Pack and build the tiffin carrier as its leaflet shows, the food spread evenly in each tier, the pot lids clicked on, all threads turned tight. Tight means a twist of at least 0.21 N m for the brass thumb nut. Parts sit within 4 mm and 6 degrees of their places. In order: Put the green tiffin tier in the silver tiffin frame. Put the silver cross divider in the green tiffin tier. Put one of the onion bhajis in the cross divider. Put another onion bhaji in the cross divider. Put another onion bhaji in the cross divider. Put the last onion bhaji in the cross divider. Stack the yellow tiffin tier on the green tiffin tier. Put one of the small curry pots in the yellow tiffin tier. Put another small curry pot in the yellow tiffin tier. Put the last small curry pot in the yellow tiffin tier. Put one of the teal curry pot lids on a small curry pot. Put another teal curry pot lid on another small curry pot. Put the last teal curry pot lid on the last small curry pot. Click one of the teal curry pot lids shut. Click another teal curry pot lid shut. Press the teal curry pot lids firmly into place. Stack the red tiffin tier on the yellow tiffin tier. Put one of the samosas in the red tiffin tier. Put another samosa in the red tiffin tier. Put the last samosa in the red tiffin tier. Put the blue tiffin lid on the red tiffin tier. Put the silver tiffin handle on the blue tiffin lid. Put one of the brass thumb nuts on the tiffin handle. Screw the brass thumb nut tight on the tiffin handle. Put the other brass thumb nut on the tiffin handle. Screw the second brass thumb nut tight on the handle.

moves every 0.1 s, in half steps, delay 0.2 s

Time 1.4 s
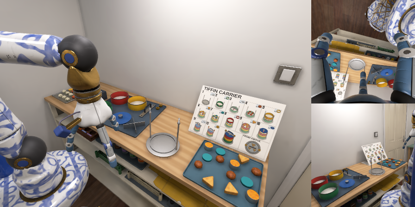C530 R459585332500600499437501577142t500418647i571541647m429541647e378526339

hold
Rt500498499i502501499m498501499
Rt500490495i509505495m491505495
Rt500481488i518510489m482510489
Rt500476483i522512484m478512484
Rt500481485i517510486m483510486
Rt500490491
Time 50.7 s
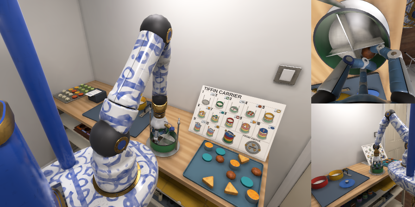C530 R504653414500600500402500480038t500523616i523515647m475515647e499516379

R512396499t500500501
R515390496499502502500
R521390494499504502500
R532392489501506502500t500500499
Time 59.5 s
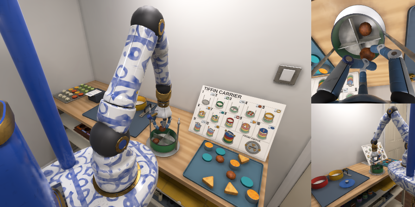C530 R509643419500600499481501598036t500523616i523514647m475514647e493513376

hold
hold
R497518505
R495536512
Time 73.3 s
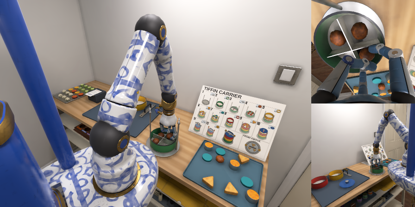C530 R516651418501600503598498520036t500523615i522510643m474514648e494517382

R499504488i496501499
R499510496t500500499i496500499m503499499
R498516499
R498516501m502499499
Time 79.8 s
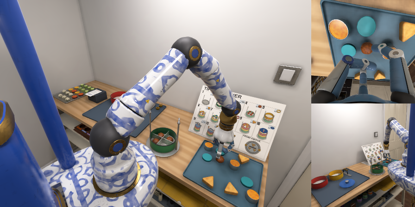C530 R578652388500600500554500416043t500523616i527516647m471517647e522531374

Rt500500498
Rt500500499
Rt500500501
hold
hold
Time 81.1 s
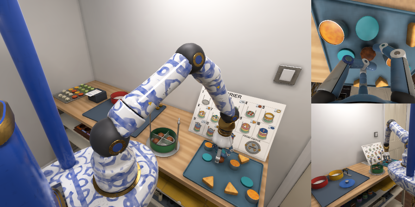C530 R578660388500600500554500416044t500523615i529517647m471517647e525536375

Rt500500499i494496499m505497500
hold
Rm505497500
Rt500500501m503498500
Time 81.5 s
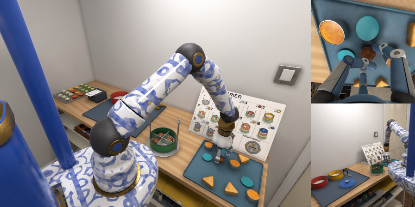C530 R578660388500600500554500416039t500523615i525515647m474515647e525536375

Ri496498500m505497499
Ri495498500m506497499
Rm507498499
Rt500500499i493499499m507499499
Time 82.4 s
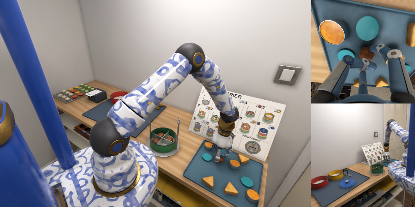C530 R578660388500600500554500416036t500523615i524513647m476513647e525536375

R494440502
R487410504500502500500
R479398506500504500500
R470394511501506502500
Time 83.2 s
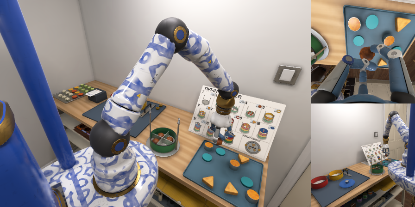C530 R569627391501600501550500414036t500523615i524514647m476513647e506515370

R424418524500512500500
R416428528499514502500
R409438530499514502500
R403452532499516502500
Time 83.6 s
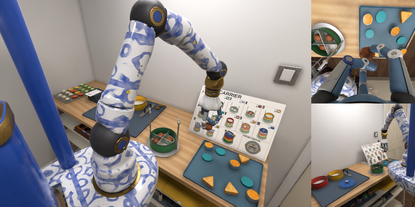C530 R553610397501600501543500410036t500523615i524514647m476513647e490506363

R397462532499516502500
R393476533499516502500
R393490535499516502500
R399512533501516502500
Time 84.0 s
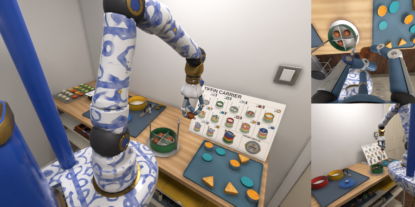C530 R532602404501600500533500405036t500523615i524514647m476513647e478500355

R409536530501516502500
R431566522501512502500
R454592513499508502500
R475608507
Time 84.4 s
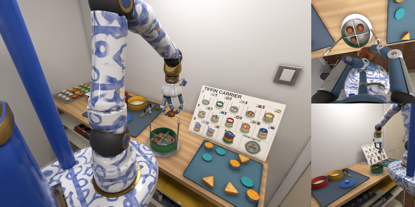C530 R514609410501600500522500402036t500523615i524514647m476513647e474500355

R488610503500502500500
R496606501
R499598498
R501580498
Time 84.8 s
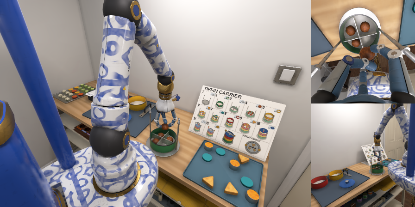C530 R510632411500600499520499402036t500523615i524514647m476513647e478506370

R502558499
R502530499
hold
hold
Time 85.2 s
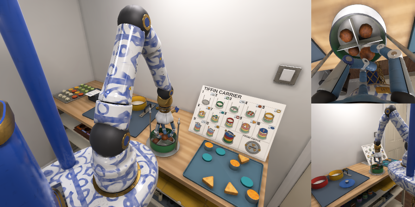C530 R510645411500600500520500402036t500523615i524514647m476513647e483511380

hold
R499516488
R500534479
R502540485
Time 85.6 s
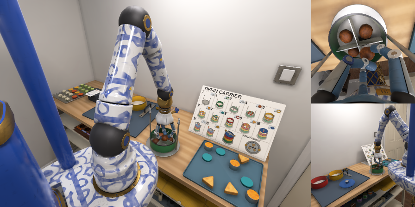C530 R510646410500600500520500402036t500523615i524514647m476513647e484512380

R501536496501500498500
R500522500
R500508500
hold
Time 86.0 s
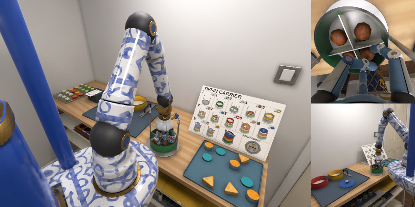C530 R510653409501600500520500402036t500523615i524514647m476513647e487515384

hold
Rt500500499i504503500m498501500
Ri505503500m496502500
Rt500500501m495503500
Ri505502500
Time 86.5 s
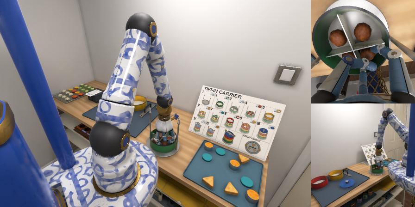C530 R510653409501600501520500402037t500523615i524514647m476514647e487515384

Ri504500499m496502500
R499500498i503499500m497501501
hold
hold
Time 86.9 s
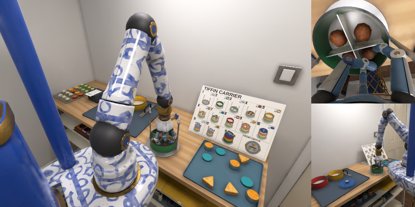C530 R510653409501600501520500402041t500523616i529516646m474515646e487515384

hold
R501482502
R500462506501498502500
R499446513i497500501m502499500
R498440515i496500500
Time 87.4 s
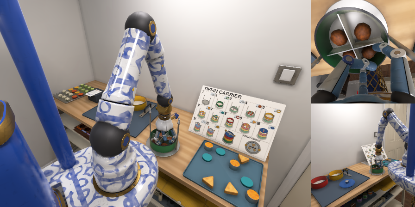C530 R510651409501600501520500402043t500524616i530516647m472516647e487515383

R499452511t500500499i497500500m502499499
hold
hold
Rt500500501
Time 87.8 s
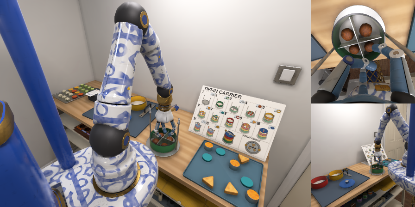C530 R510640411500600501521501402040t500524615i527516647m474515647e481509376

Ri501500499
R500498500
R500492500
R500486500t500500499
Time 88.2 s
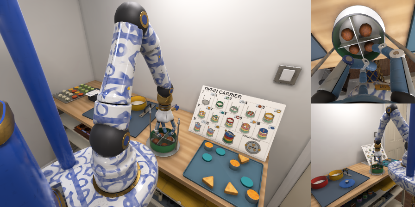C530 R510640411500600501521500402040t500523616i527516646m474515646e481509376

R500484500
R500486500498502501500
Rt500499500
R500498500500500500500t500499501
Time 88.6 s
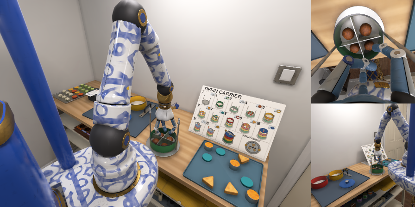C530 R510637411500600500521500402041t500524615i528516646m474515646e480508374

hold
Rt500500501
R500490500t500479520i493496500m505497500
R498464501t500454529i497499500m501500500
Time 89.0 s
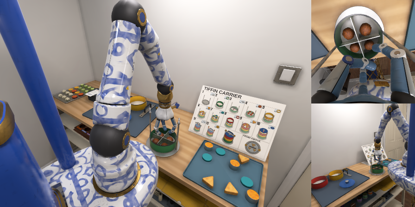C530 R510637411500600500521500402040t500523616i528516646m474515646e480508374

R498434501t500447526i503502500m495503500
R500410500t500455513i511506500m489507500
R500396500t500470503i515508500m485509500
R501390502499496502500t500478501i516509500m484509500
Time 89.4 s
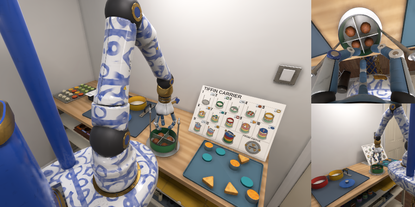C530 R510628411501600500521500402040t500477645i527516646m474515647e477505369

R499404504499490502500t500480500i516510500m483510500
R501440510498478501500t500481500i517510500m483510500
R502478516498466501500t500481500i517510500m483510500
R503502518498462501500t500485500i517510500m483509500
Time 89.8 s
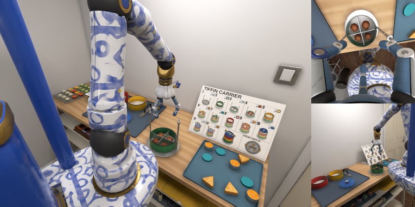C530 R510606412500600501528501404094t500444647i547527647m452528647e473499354

R503514518500462500500t500483500i516509500m484509500
R501524516500462500500t500483499i516509498m484509498
R501532516500462500500t500487498i511506497m489507497
R501544516500462500500t500491498
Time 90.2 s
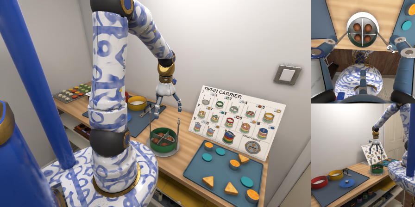C530 R510608416500600500554500416141t500422647i568539647m432539647e474501358

R502558516502462499500t500495498
R502578514502464499500t500498499
R501594512502468499500
R501602510500476500500t500501500
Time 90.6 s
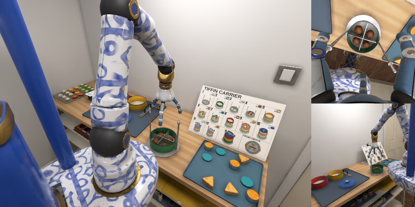C530 R511621419500600500575500434142t500413644i574543644m426543644e477504368

R502596506500484500500
R501576504502490499500
R500552500
R499524498
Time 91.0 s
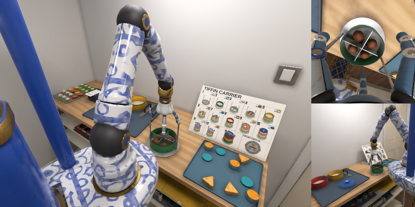C530 R511641421499600499583500445142t500414644i574543644m426543644e483512381

R500506500
hold
R500500500
R500504500
R500520500
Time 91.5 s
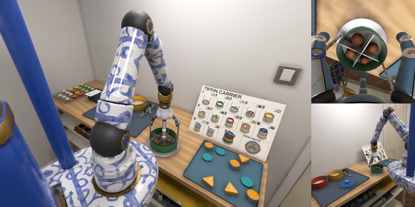C530 R511644421500600500583500445142t500414644i574543644m426543644e485514382

R500534500
R502538499499500498500
R502532499
R500518500
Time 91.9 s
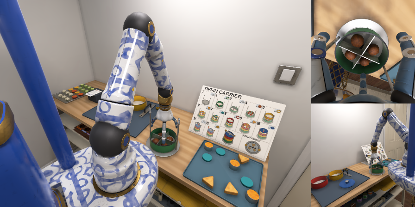C530 R511649421500600500583500445142t500414644i574543644m426543644e486517386

hold
hold
hold
R499504498
R501508498
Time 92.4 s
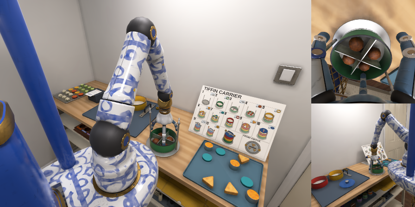C530 R511652421500600500583500445142t500414644i574543644m426543644e487518388

R502510499
R501510502
R501508504
R501504504
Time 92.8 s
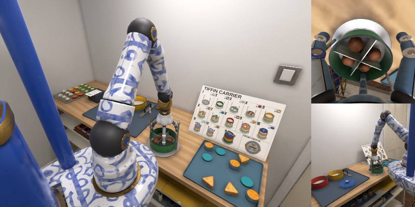C530 R511653421500600500583500445142t500414644i574543644m426543644e487519389

R501502504
hold
Rm501499501
hold
